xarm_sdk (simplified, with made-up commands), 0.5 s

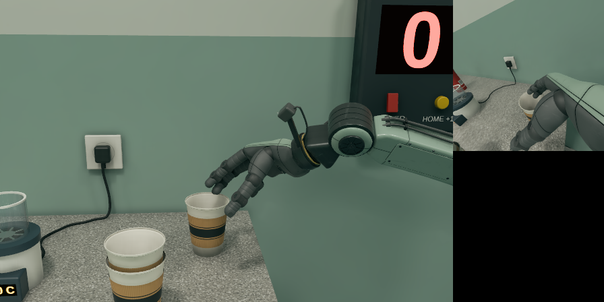R 231 734 147, -13 72 -68, 99 17 0, 108, tips 20 -7 149, 30 119 150, 8 120 150, -13 48 80. Camera -543 797 447, 96 -8 -27, -8 -100 1
arm.set_servo_cartesian([230.5, 734.5, 146.6, -179.9, -46.8, 99.8])
arm.set_gripper_position(796)
arm.move_thumb(19.7, -7.2, 148.6)
arm.move_index(30.3, 119.4, 150.1)
arm.move_middle(7.9, 120.3, 149.8)
arm.move_ring(-13.3, 48.2, 80.1)

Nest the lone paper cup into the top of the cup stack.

arm.set_servo_cartesian([249.5, 734.9, 146.4, -179.9, -46.7, 99.3])
arm.set_gripper_position(795)
arm.move_thumb(19.7, -7.4, 148.5)
arm.move_index(30.4, 120.0, 150.2)
arm.move_middle(7.9, 120.1, 149.8)
arm.move_ring(-13.3, 48.2, 80.3)
